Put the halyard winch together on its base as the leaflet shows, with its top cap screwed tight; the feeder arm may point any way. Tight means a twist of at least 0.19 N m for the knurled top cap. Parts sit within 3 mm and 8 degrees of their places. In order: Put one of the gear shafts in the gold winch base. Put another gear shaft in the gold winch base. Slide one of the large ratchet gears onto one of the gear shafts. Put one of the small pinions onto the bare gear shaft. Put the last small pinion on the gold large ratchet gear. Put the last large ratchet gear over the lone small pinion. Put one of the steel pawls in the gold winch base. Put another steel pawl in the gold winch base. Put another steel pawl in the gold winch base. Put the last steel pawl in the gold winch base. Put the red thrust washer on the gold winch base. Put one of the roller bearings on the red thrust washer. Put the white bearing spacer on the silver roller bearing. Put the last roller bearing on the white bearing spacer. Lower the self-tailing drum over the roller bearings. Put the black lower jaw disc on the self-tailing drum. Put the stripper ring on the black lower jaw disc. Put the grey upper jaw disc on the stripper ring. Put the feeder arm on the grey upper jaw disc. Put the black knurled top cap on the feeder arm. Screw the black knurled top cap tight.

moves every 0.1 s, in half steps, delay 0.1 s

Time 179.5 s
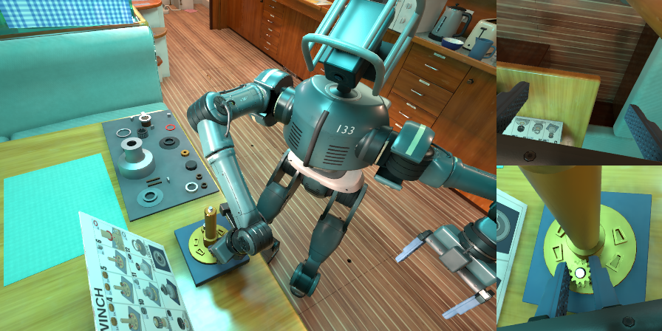C543 R493678355456582537564500577024e485591389 L601634313468594487540501408110e683609348

R500510500
R500510500
R500500500
hold
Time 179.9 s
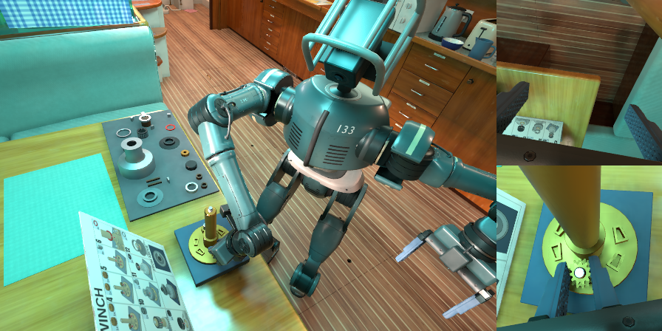C543 R493679355456582537565500576024e485592388 L602634313468594487540501408110e683608348

hold
hold
hold
hold
R500500500500500500514
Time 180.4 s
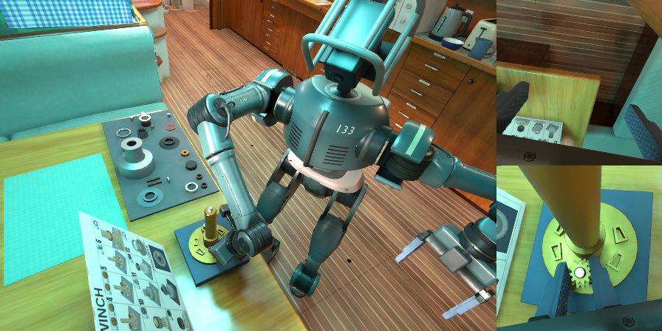C543 R493679355456582537564500576024e485591389 L602634313468594487540501408110e683609348

R501498498500500500509
R508486493
R517468486
R528450479
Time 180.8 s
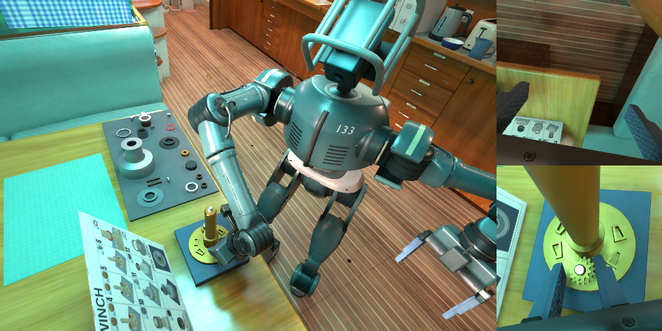C543 R494677354456582537564500576033e486591388 L601634313468594487540501408110e683609348

R537434470500500500533
R546416461
R554398454
R558392452
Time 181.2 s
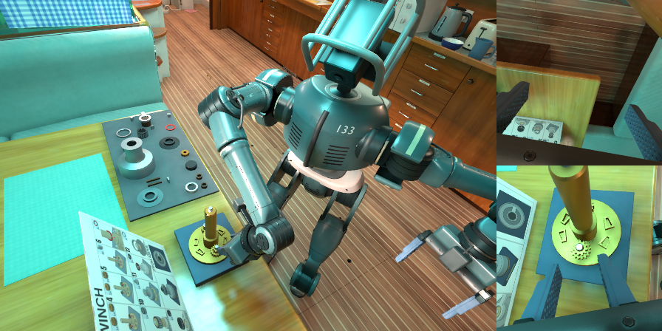C543 R502661347456582537565500576047e492586387 L601634313468594487540501408110e683609348

R553398456500498500500
R537418474500488500500
R515436497500474500500
R484458521500458500500
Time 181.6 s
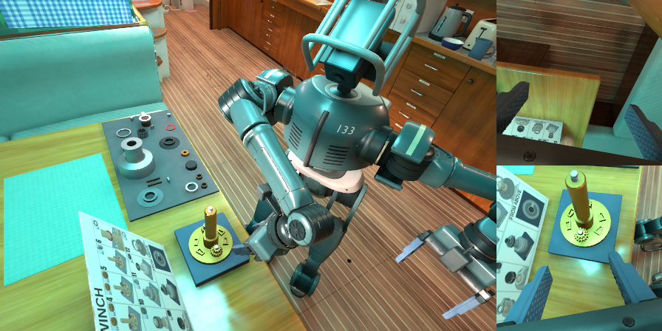C543 R512641339454582534560500580066e503579385 L602634313468594487540501408110e683608348

R452476538500444500500
R420490543500436500500
R399498543501434503500
R384506542502436501500
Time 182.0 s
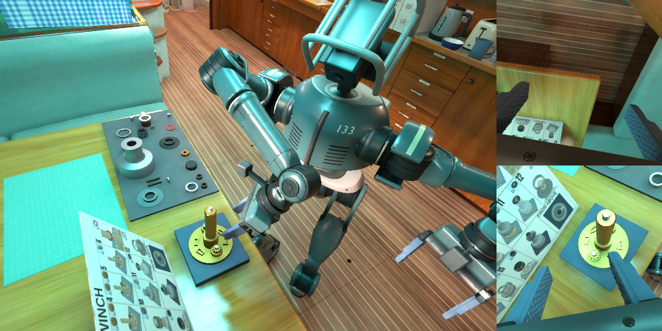C543 R499636347444582512521500598066e491568397 L602634313468594487540501408110e683609348

R377512538502436501500
R375514537500438500500
R377516538500440500500e409520630
R380516540502440501500
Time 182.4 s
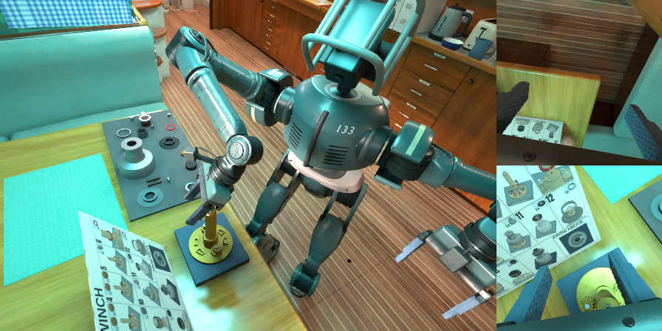C543 R473639355445582485473500596066e468567420 L601634313468594487540501408110e683609348

R387518541502440501500e423562645
R395522546500440500500e432594650
R402524554500440500500e453606652
R414524562499438502500
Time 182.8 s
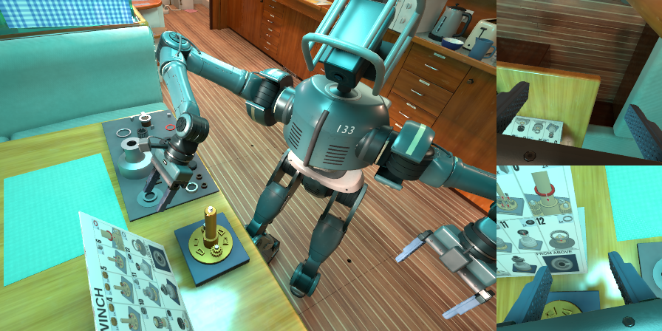C543 R449643364458582462434500575066e452580451 L601634313468594487540501408110e683608348

R429526571501438503500
R451528578502438501500
R468528583500438500500
R489530596499436502500
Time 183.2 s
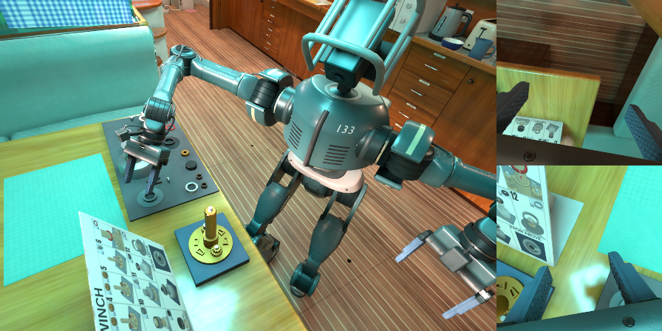C543 R436648380479582447407500537066e451599481 L602634313468594487540501408110e683608348

R505532608501434503500
R521534616502432501500
R536536622502430501500
R546538625500432500500
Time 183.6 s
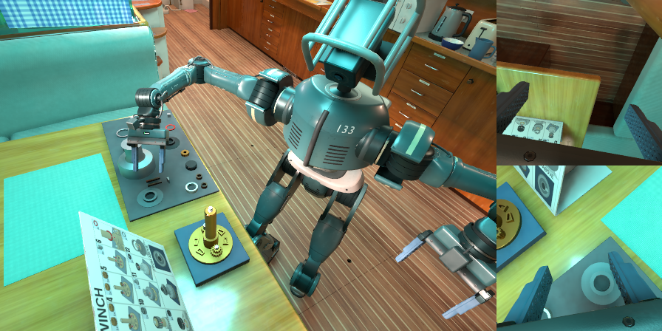C543 R438655403506582443401500489066e462616502 L601634313468594487540501408110e683608348

R550538625500434500500e563556548
R549540627502432501500e559546539
R547542628503430499500e548532529
R538546628504432500500e538514523
